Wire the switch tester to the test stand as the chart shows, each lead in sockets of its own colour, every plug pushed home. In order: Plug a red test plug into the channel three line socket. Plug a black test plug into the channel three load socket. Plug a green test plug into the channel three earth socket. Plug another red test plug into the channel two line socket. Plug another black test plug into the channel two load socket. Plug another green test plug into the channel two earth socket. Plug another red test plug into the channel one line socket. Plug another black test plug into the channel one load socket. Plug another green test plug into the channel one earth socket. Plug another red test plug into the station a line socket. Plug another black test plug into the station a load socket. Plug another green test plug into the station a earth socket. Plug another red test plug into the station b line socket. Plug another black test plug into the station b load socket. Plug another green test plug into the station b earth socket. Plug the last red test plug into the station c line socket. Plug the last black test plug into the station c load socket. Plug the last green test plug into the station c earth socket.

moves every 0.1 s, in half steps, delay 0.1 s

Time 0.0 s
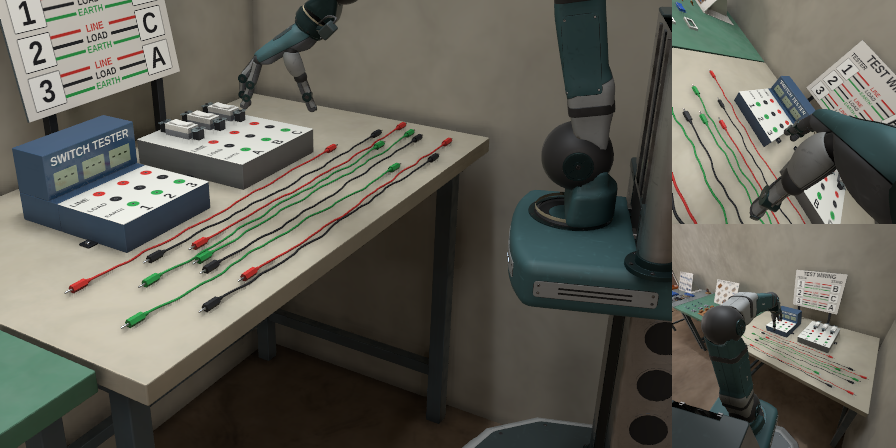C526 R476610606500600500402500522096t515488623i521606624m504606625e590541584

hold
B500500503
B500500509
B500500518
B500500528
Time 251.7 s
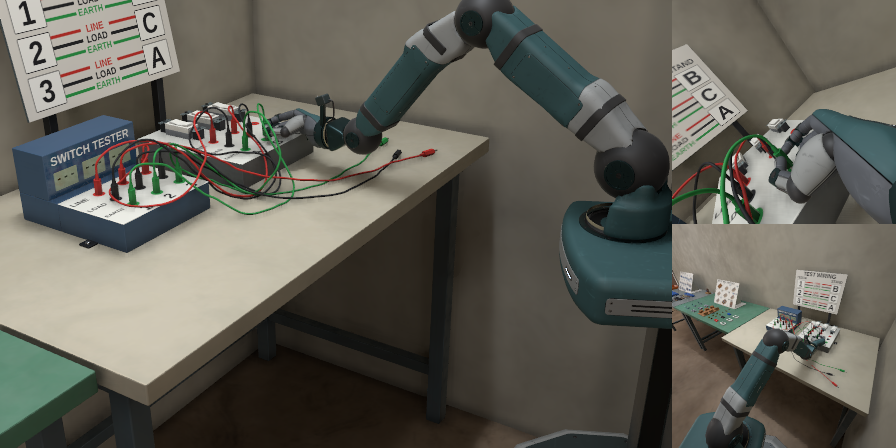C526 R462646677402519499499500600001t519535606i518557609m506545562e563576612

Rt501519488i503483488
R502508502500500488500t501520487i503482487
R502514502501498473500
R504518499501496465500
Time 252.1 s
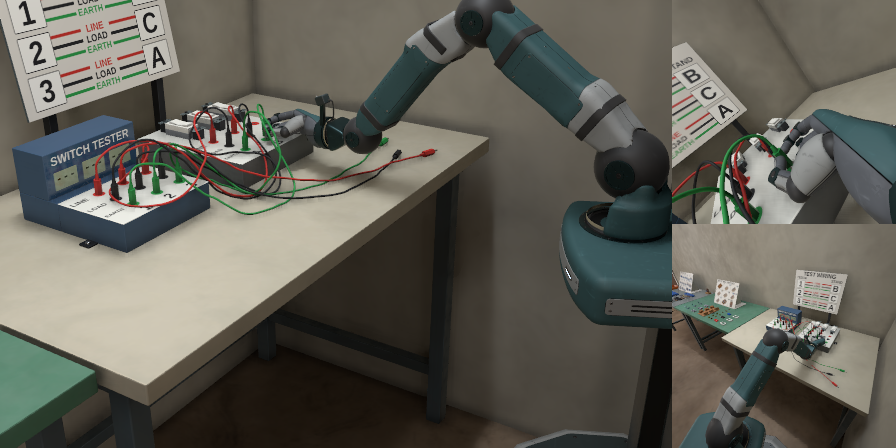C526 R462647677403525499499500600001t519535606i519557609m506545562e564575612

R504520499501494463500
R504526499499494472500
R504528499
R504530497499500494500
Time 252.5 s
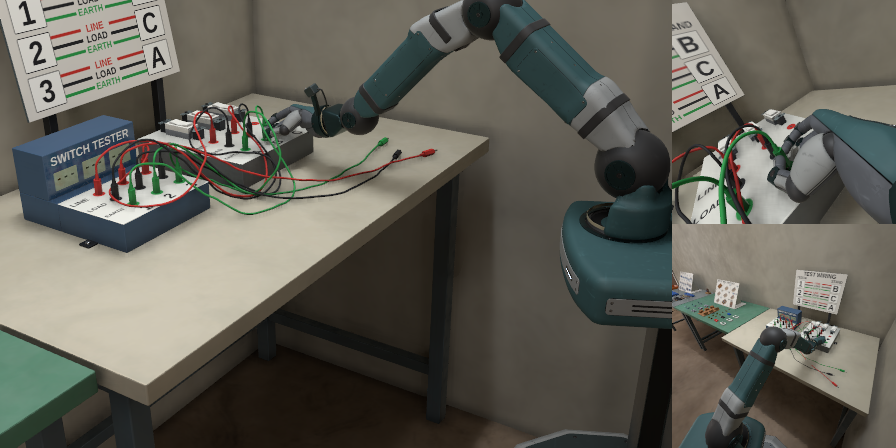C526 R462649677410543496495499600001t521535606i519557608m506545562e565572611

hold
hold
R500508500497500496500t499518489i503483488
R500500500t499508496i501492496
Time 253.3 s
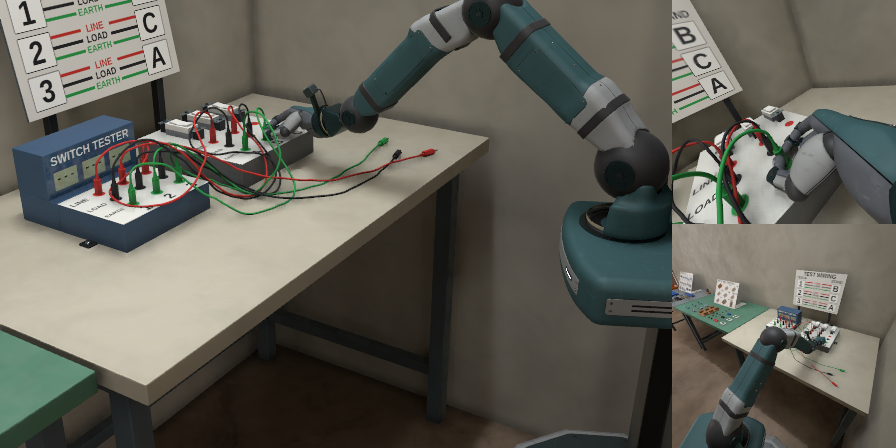C526 R463650677411545495495500600004t521533606i519559608m506545562e566572610

R523486502500502500500t496488499i498513499m500498507
R537476501502504500500t496493499i498508499m500498508
R558464503504502491500t498499500m500500506
R576454505509500482500t499501500m500501505
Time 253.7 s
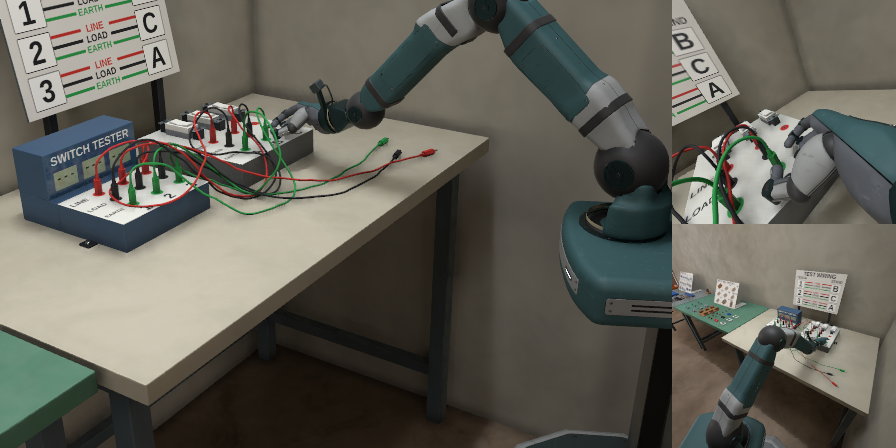C526 R469646678411546497497499600020t518522606i517571608m506543570e572566608

R585460508513498473500t499501500
R585476508514496469500
R583488508514494467500m500500501
R582492510513494465500
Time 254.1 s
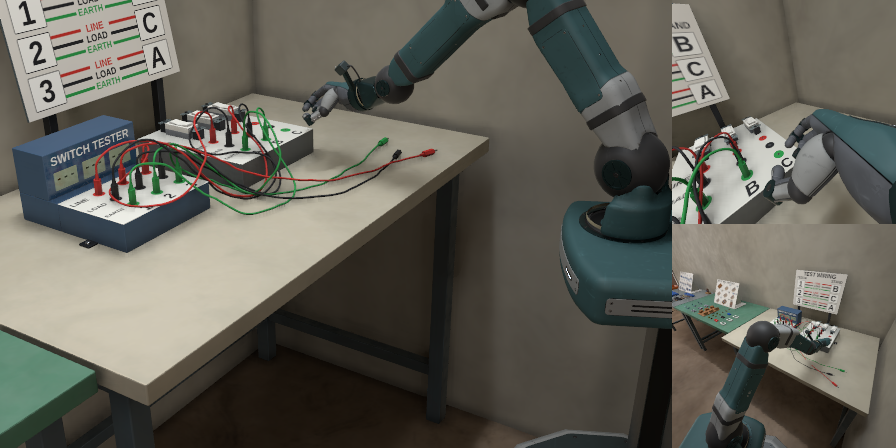C526 R488640679422563502494490599020t517523606i517571608m506544574e584555603

R580496511511492465500
R578500511511492465500
R575504510510490466500
R575506510510490466500
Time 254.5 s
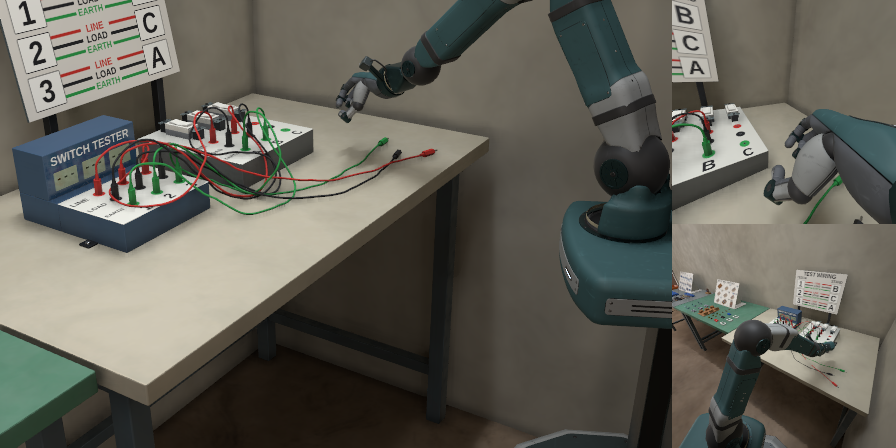C526 R506640681441580504485484598019t517523606i517571608m506544574e592550600

R576508512508488466500
R576510512508488466500
R575516510506486466500
R575518510506486466500
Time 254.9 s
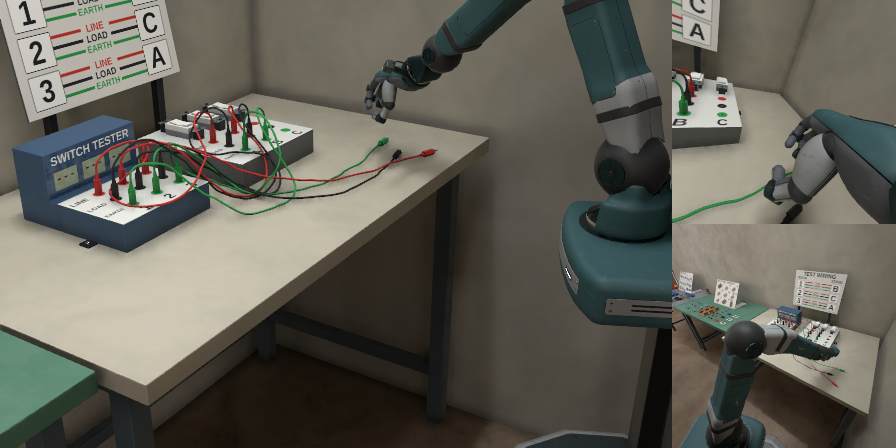C526 R523643683463593505472483595019t517523606i517571608m506544574e598548598

R576522512504486467500
R576526512502486467500
R576534512502484467500
R576542512500484469500
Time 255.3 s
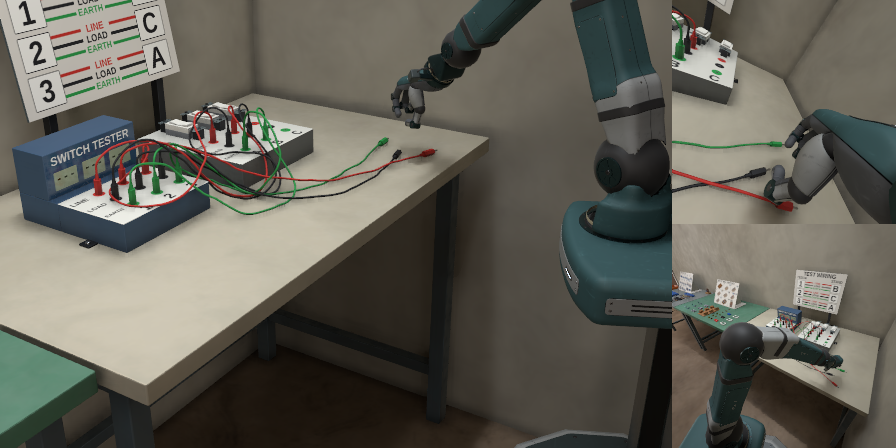C526 R540648685486599505458490590019t517523606i517571608m506544574e601547598

R565554512499486474500
R549562509498488480500
R527542505
R511514502499498496500
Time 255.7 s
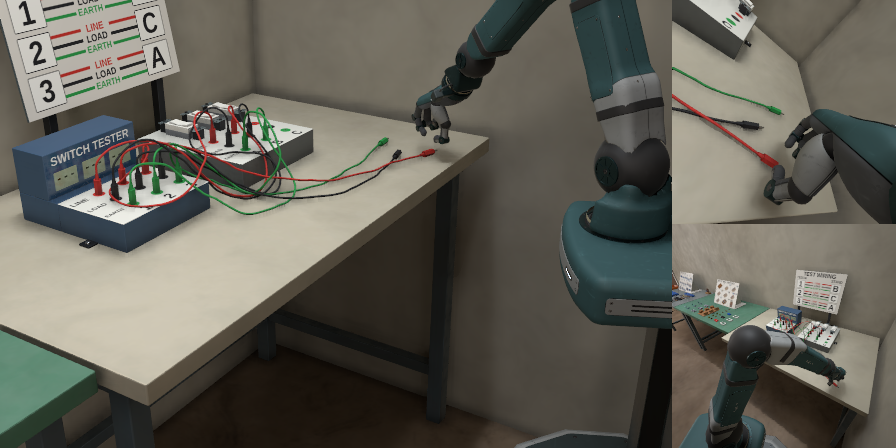C526 R553660687503600503448499585019t517523606i517571608m506544574e601550604

hold
hold
hold
hold
R484516501502496500500t500505500i500495500
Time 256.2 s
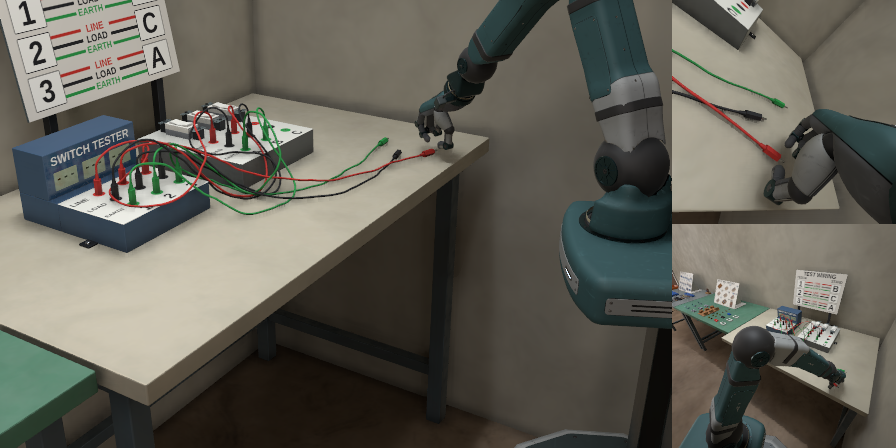C526 R554660687504600503448499585019t517523606i517571608m506544574e601550604

R472532503502494500500
R478534502i501495500
R492528500i501495500
R498516498i501495500
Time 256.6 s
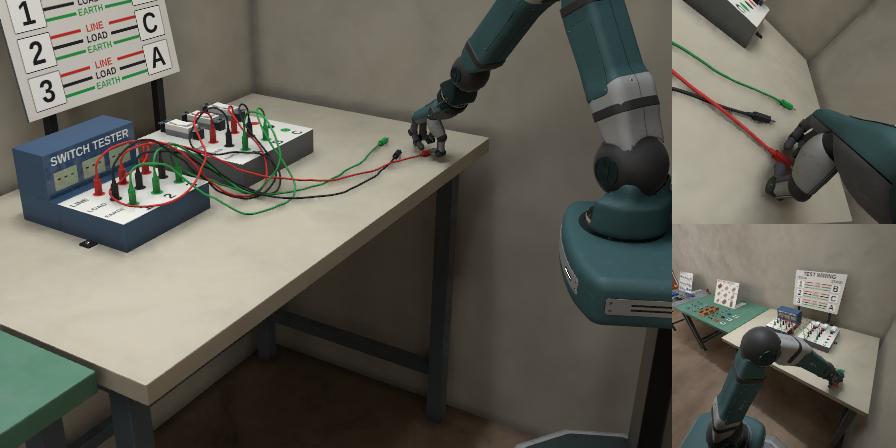C526 R550666688504600504445499584012t517528606i517566608m506544574e597553608

R500506498500500500500t500497500i500495500
Ri500496501
Rt500496501i500496501
Ri500496501
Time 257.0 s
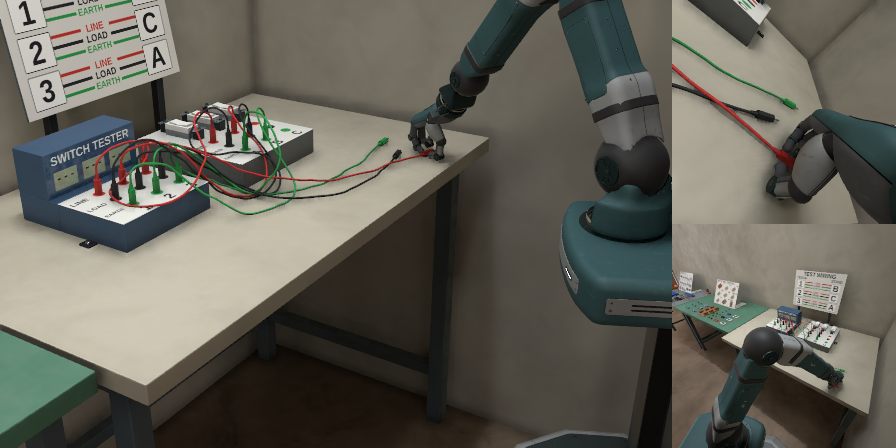C526 R550667688503600505445498584011t517526606i518561607m506544574e597553609

Ri500496501
Ri500496500
Ri500496500
Ri500496500
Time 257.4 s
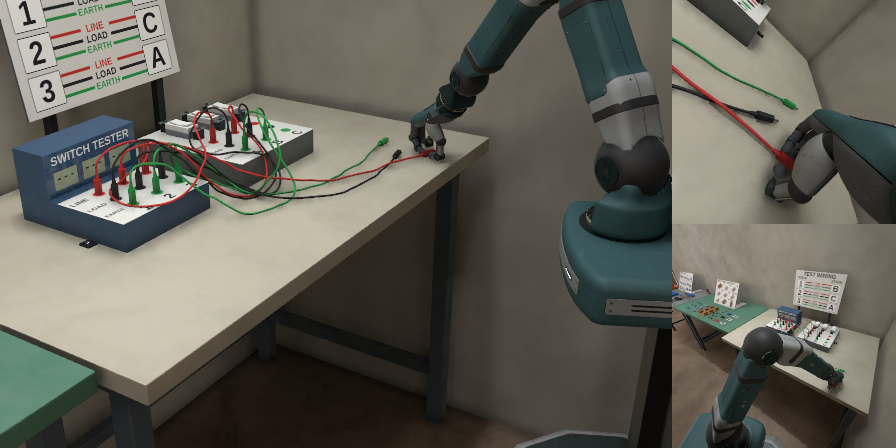C526 R549667688503600505445498584010t517525606i519556607m506544574e597553608

Ri500496500
Ri500498500
Rt501505499i501497498m500500499
Rt501510497i501493496m500500497
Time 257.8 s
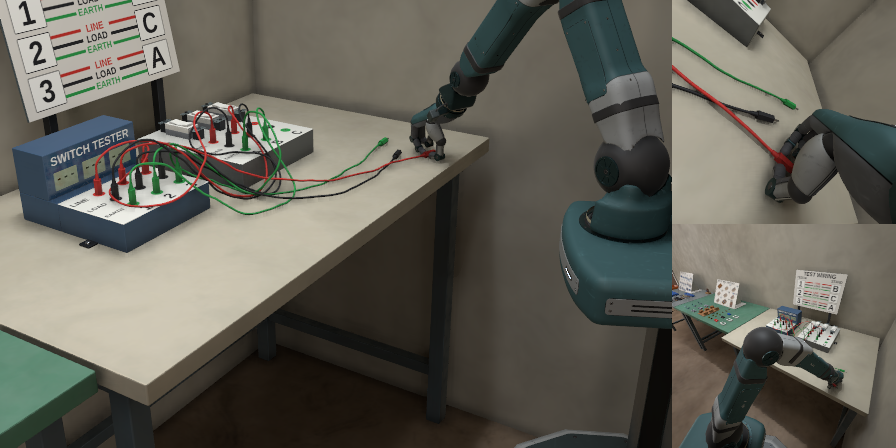C526 R549667688503600505445498584008t517525606i519553607m506543574e597553608

Rt502513496i502490494
Rm500500497
R500506502t501510496i502488494m500500497
Rm500500497
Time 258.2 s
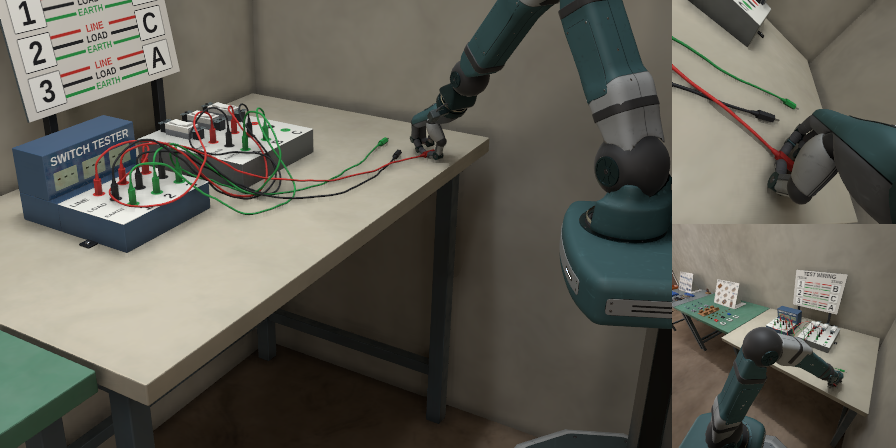C526 R550667687504600504445498584002t518532606i519554607m506544570e597553608

Ri502487493m500500497
R498504500t501506496m500500497
R488478490500498500500t500503497i501490495m500500497
R475444478500494502500t500500498i501492496m500501499
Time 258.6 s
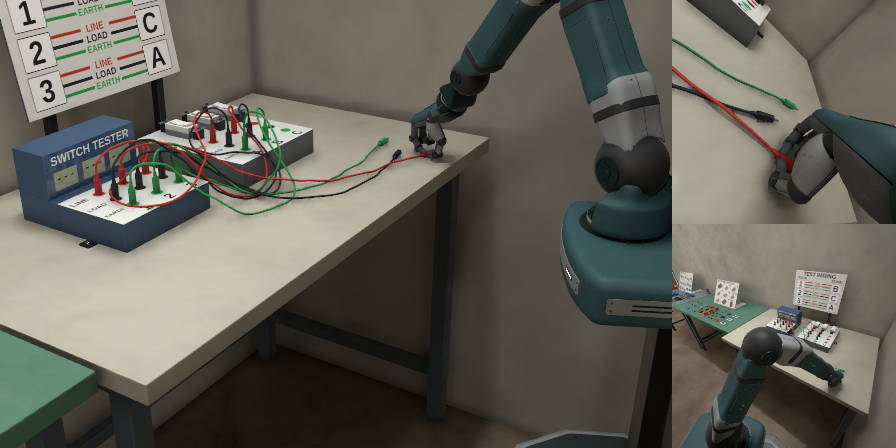C526 R549666687503600504445498584001t518533607i519554608m506544567e598552607

R461418469501494506500m500500501
R449410469500496508500i501492495m500500502
R438414474500498510500t500503498i502492495
R428420475501500514500
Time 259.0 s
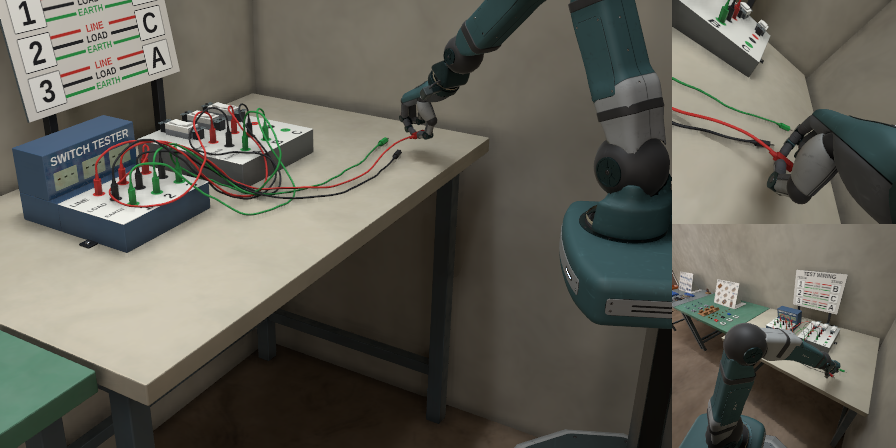C526 R540649681499600505442495582003t518531606i519553608m507544567e601547596

R420426479499502516500t499504497i502491494
R415432482498502519500
R410438487498504523500t499505497i500490493
R406442490497506525500
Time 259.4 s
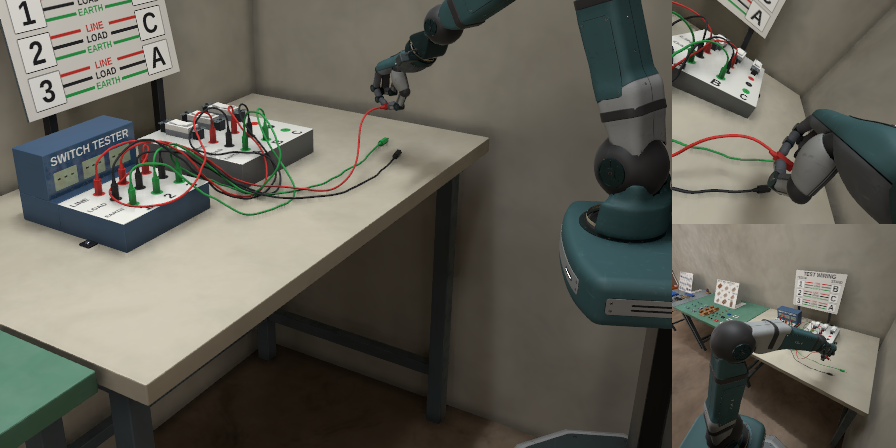C526 R522633677486599505444488582002t518532607i519553608m506544567e599546592

R405448494495508527500t499506496i502489492m500500499
R404452497494510530500
R402458501492512532500i502487490
R401464505492512534500t499506495
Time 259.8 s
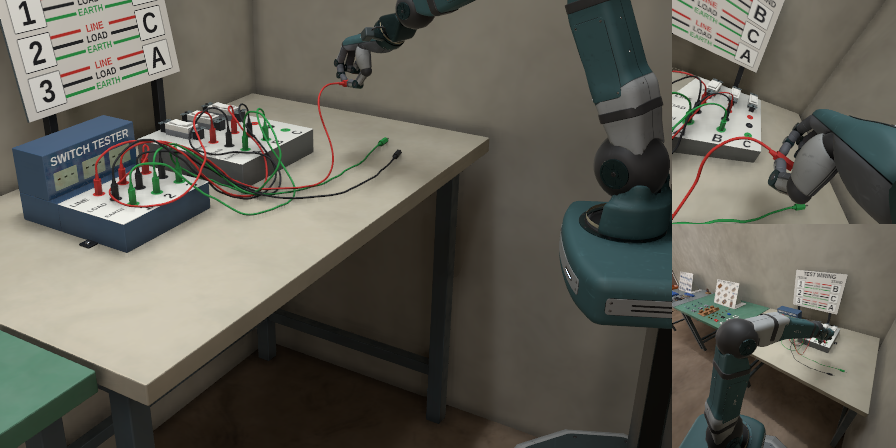C526 R501621677466594503454481587001t518533607i520554609m507544567e593548595

R404472511490512534500
R411478513490512534500t499507494i503485489m500501499
R418484516489514535500
R424490519489514535500t500508494i504484488m500500498
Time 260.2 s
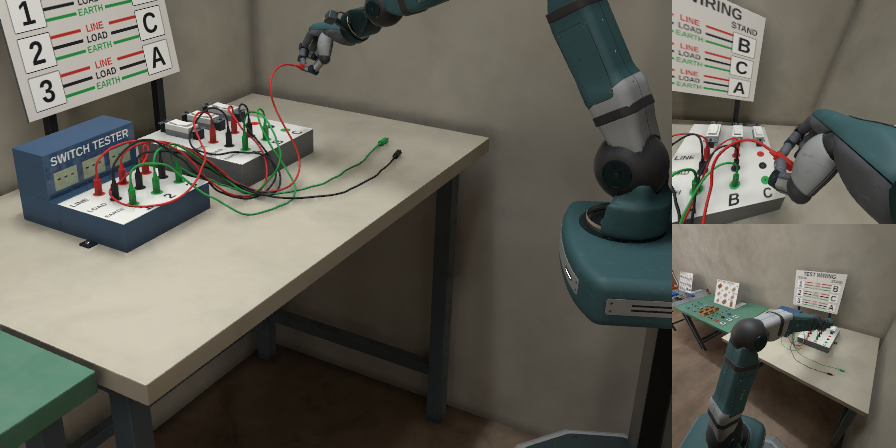C526 R479615680444583500468478592001t518533607i519554609m507544566e584554600

R429496524489514535500
R434502527487514535500t499509493i503483487m500500499
R442508528487512535500
R449516530489512535500t499510493i504482486m500501499
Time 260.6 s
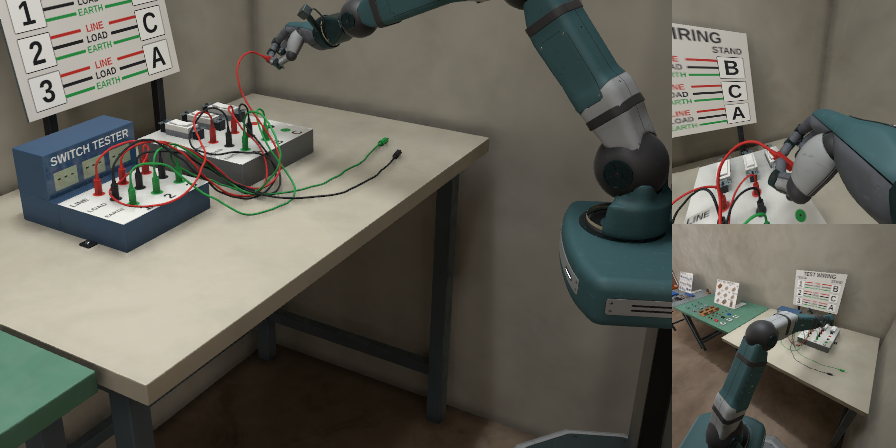C526 R463613685425566499483481597001t518533607i519554609m507544564e575562606

R454524538487512535500
R461532540484512534500t499511492i504482485
R470542543486512533500
R479554547487512535500
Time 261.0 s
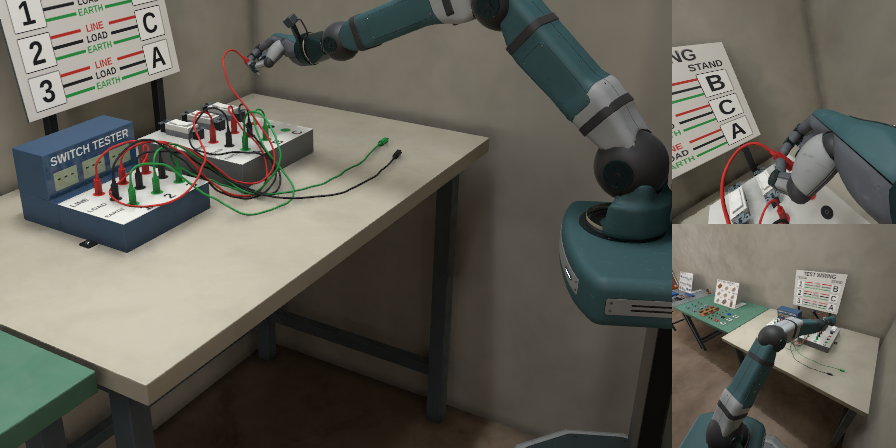C526 R453618692411545500495489599002t518533607i519554609m507545564e566573613

R491574549488512533500
R501590545489510527500
R505588534491508518500
R506576521496504511500
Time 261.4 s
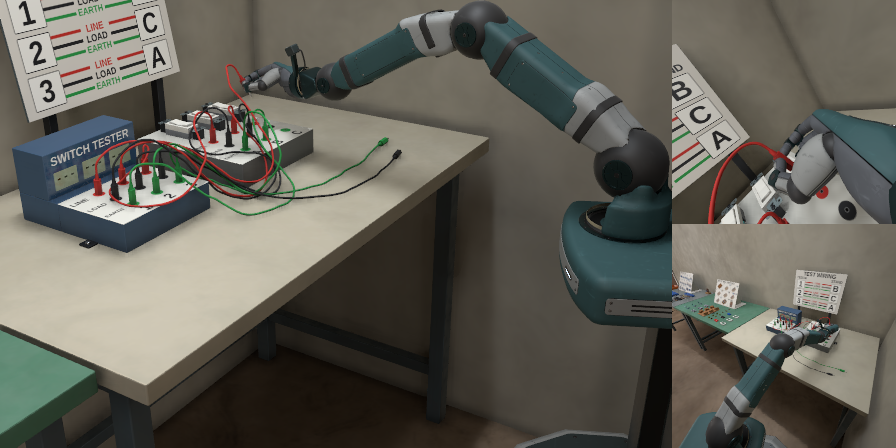C526 R450634702403525505504499600002t518533607i519554609m507545564e560588620

R506544509
R505514503
hold
hold
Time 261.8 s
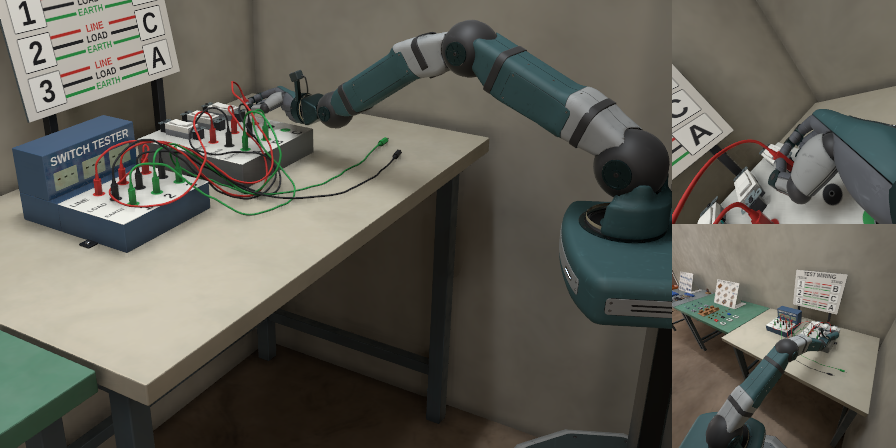C526 R451642704402521506506499600002t518533607i519554609m507545564e559591622

hold
R500500500
R498502500
R493510505
R493514505
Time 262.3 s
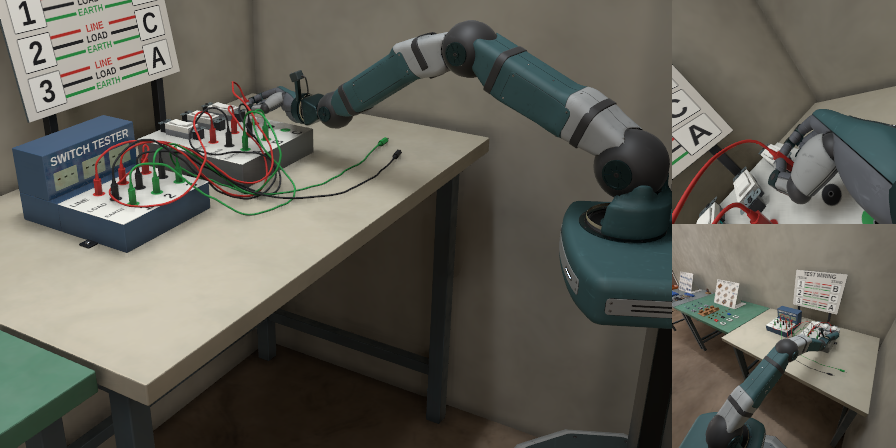C526 R450643704403521506506499600002t518533607i519554609m507545564e559593622

R498514502
R504510499
R504510501
R506508501
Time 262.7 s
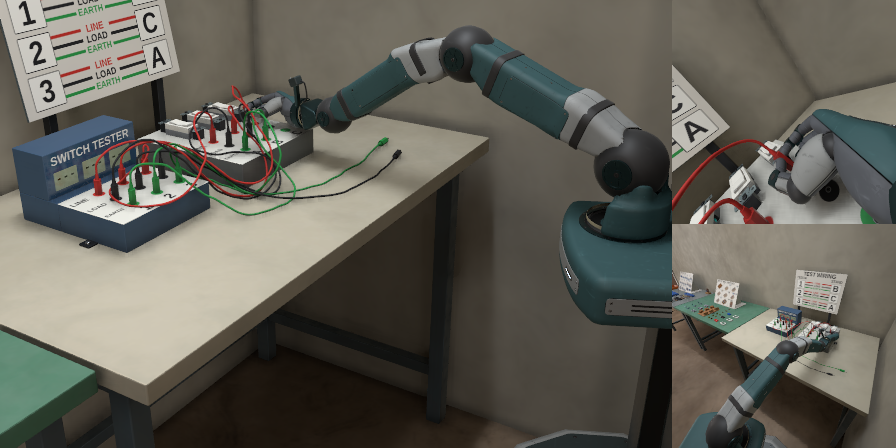C526 R451646705403522506506499600002t518533607i519554609m507545564e559594622

R512504498500500500500
R515502495
R518506497500502500500t498511493m500500499
R516508499
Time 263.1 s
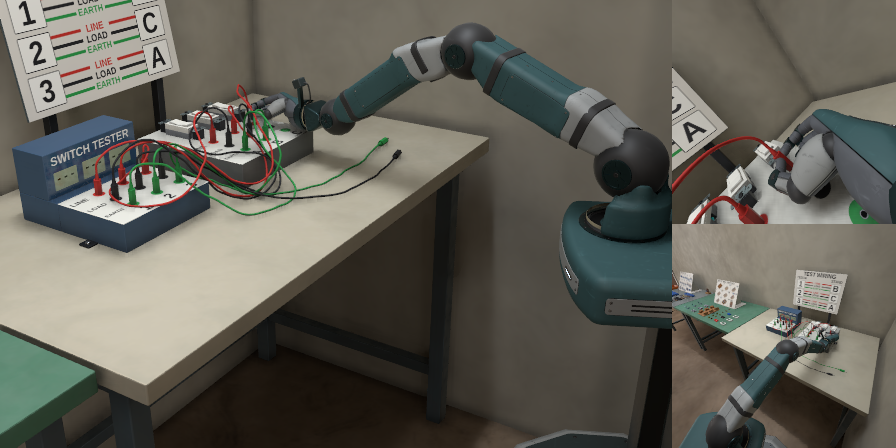C526 R453646704402521507506499600002t518533607i519554609m507545563e560592622

hold
hold
hold
hold
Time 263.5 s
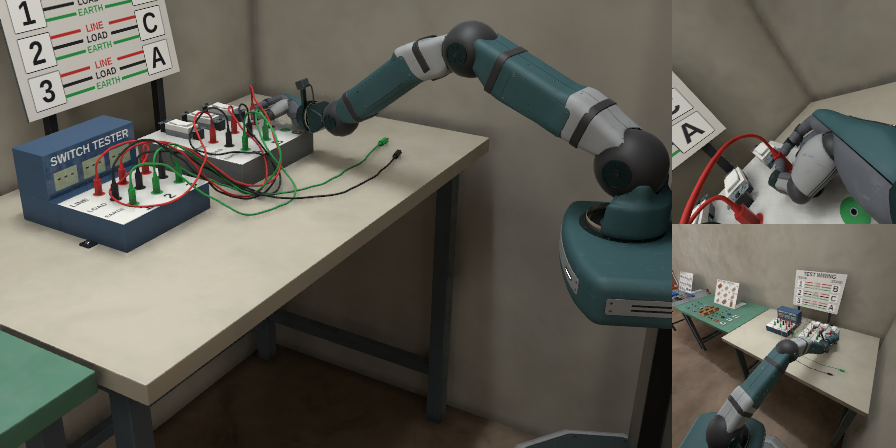C526 R454646704402521507507499600002t518533608i519554609m507545563e560592622

R504512499498500488500
R504518499497498476500t498513491i505480483
R504520499496496470500i505480482
R502522500497496472500t498514490
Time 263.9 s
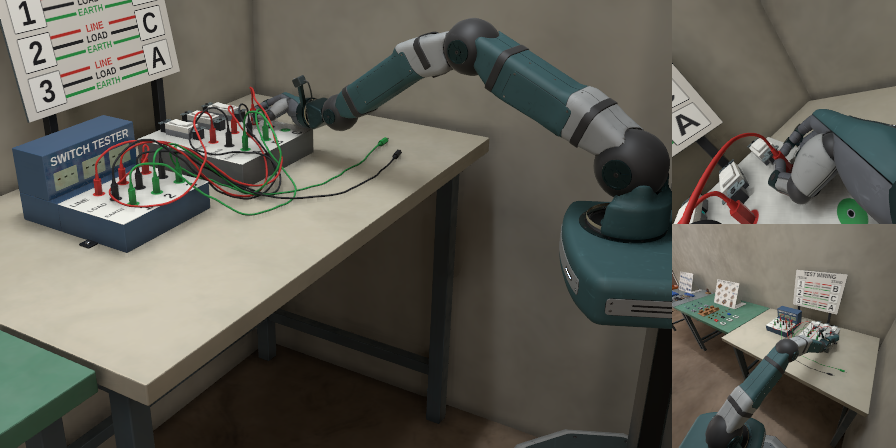C526 R454648704406533505505500600002t518532608i519554609m507545563e560590622

R502528500498496482500
R504532497
hold
R501524496t501516488i504481486
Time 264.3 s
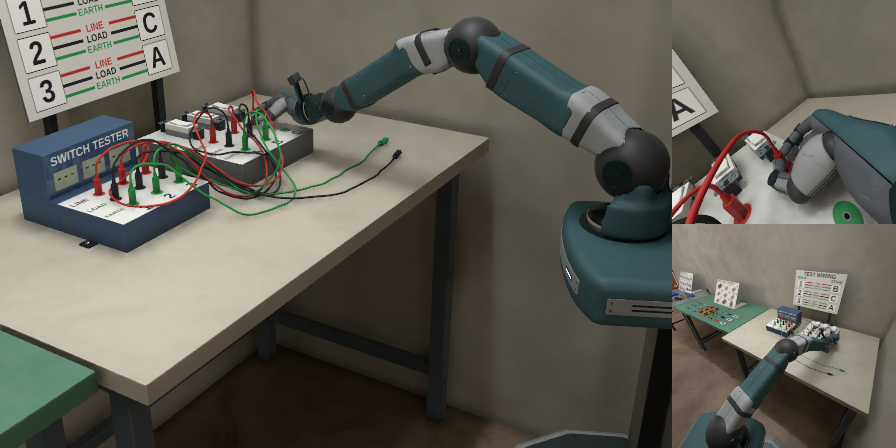C526 R454649704408539504504499600002t519532608i519554608m507545563e560590622

hold
R502522498497500496500
hold
Rt499513493i503485489
R500508500t500504498i501494497
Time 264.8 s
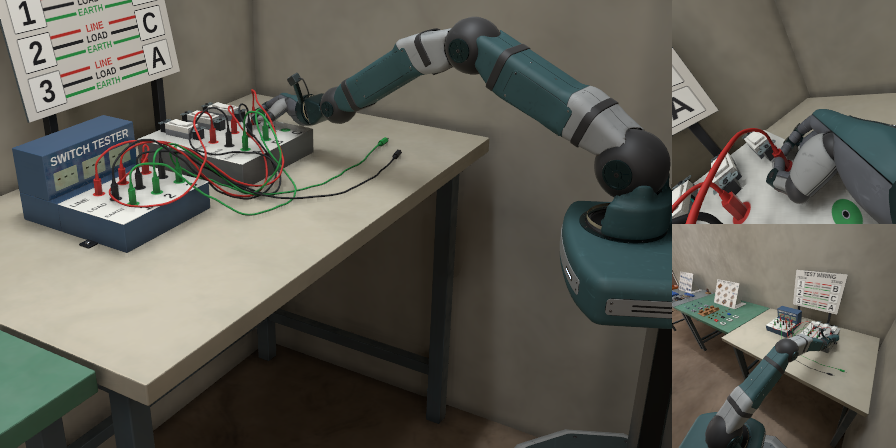C526 R454650704408540504504499600002t521533607i519554609m507545563e560590622

R500500500t500499500i500501500
R500498500t500496500i500503500
Rt500494500i499505500
R502496500t498488498i498518498m500499505
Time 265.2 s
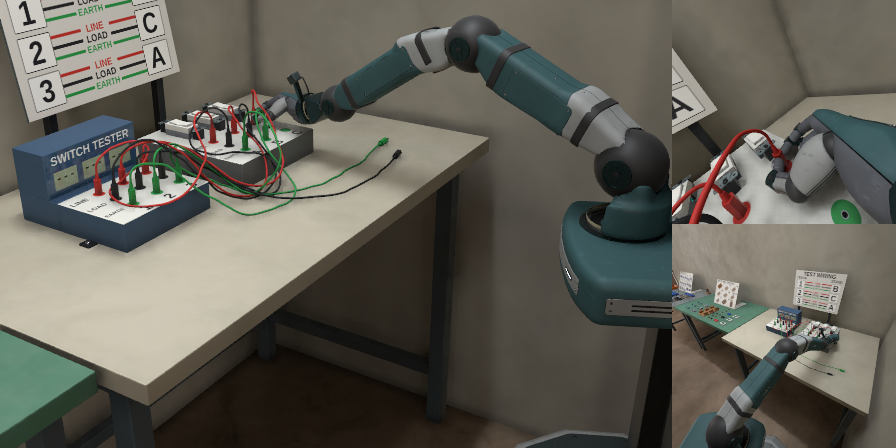C526 R455650704409541503504500600007t520529607i519557609m507545563e561589622

R510494500t497489500i498515499m500499506
R522488500500502500500t497497499i499510499m500500506
R536478499502502498500i499502500m500500506
R558466495506500489500m500500505
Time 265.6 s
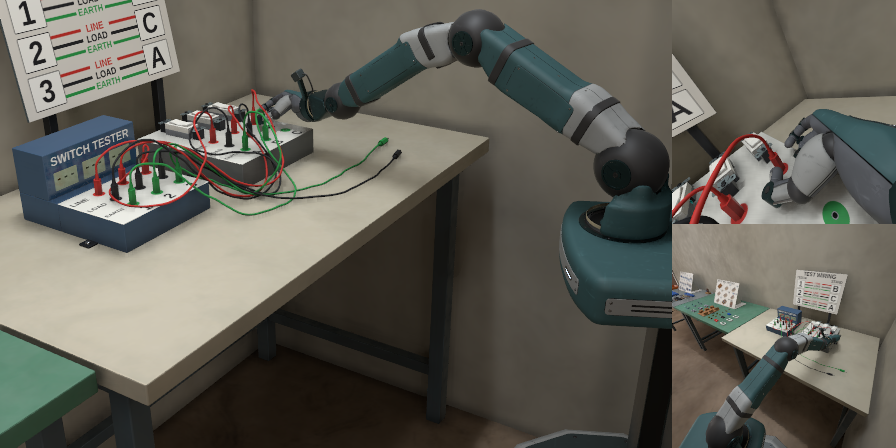C526 R459647704409541505505500600021t517522606i517571608m507544570e563584621

R571456488510498480500i500499500m500499504
R572462484513496473500
R568478483514492469500
R562488482514490467500
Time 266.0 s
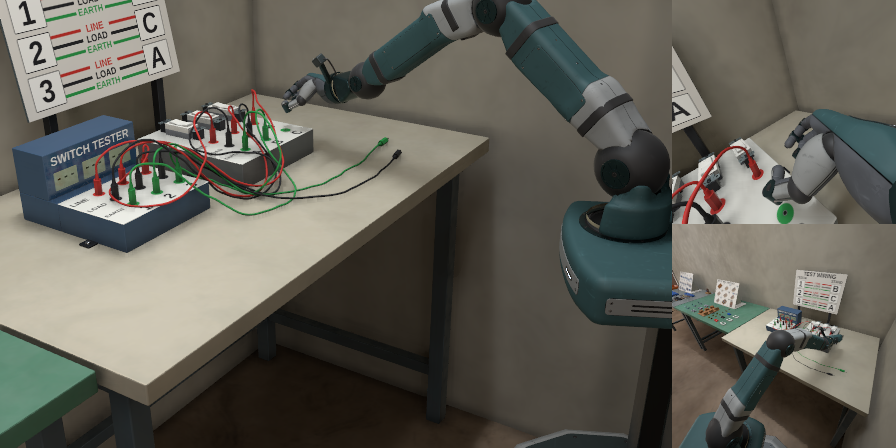C526 R475640701418557507501489599019t517523606i517571608m507543574e573570616

R559492480514490467500
R557494481514488467500m500500501
R556498483512488467500
R554500483512486467500
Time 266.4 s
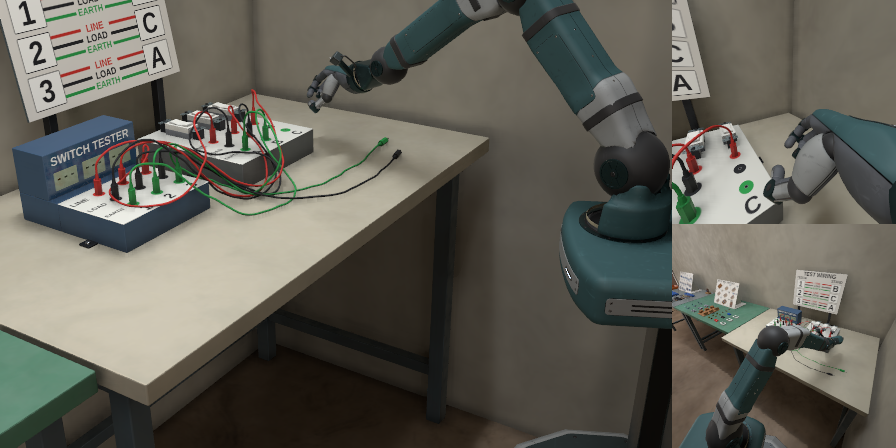C526 R489639697433574507489481597019t517523606i517571608m507543574e581561611

R553502481512486467500
R554504483510486467500
R552504484510484467500
R550506484510484467500
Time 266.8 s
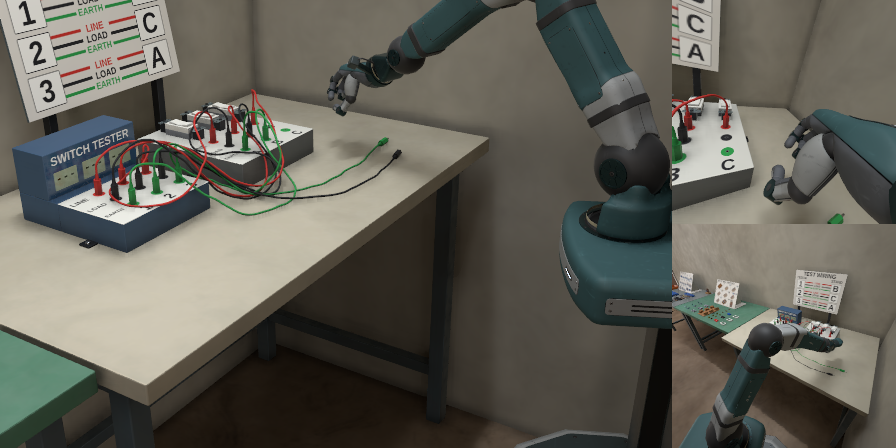C526 R501640693453588508473477593019t517523606i517570608m507543575e586556607

R551510482508482470500
R552512484508482470500
R552512484508482470500
R550514484506480470500
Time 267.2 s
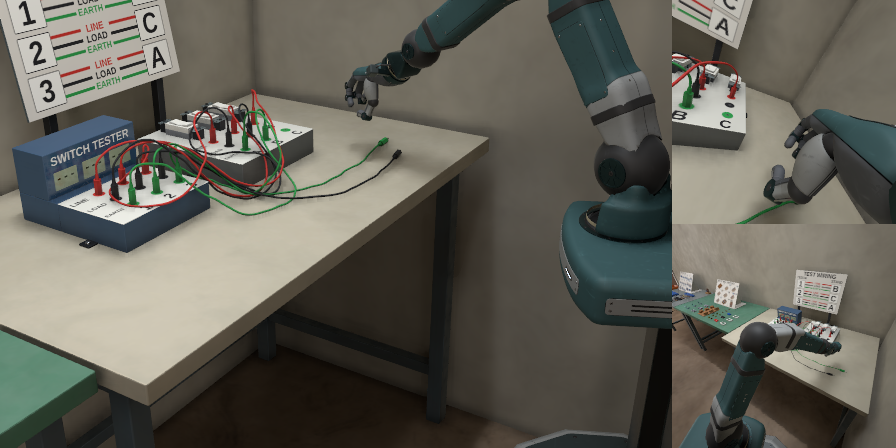C526 R514643689473596509455479587019t517523606i517570608m507543575e591552604

R549518482506480470500
R552520484506480470500
R552526484506478470500
R550530484504478471500
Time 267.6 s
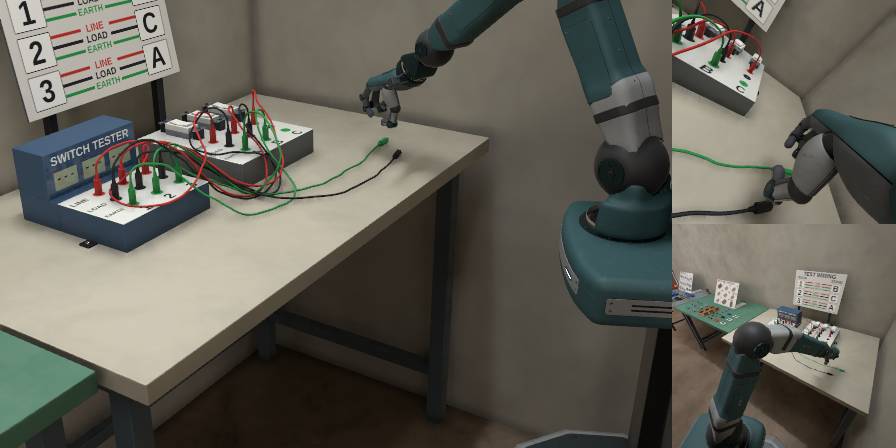C526 R526648685493599512438486577019t517523606i517570608m507543575e595550601

R550538484503478473500
R544552485504480477500
R535558489502484481500
R519538494500490488500
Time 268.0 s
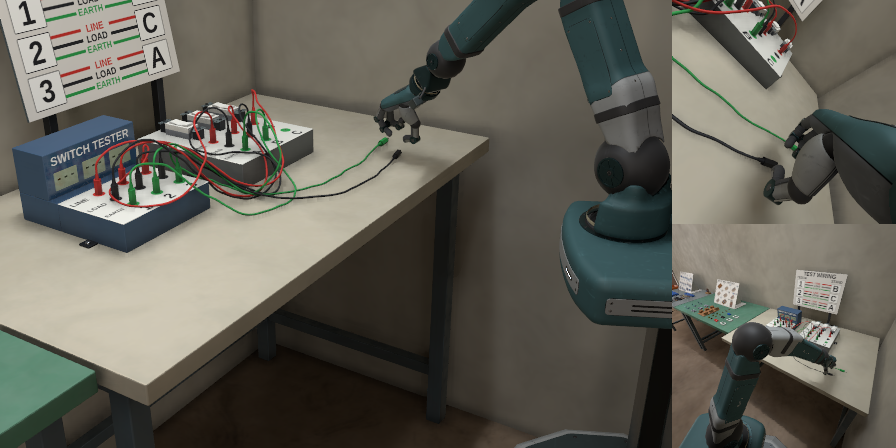C526 R535659682509599515426497567019t517523606i517570608m507543575e595551603

R508512498
R502500500500500500500
hold
R496504503t500505500i500495500
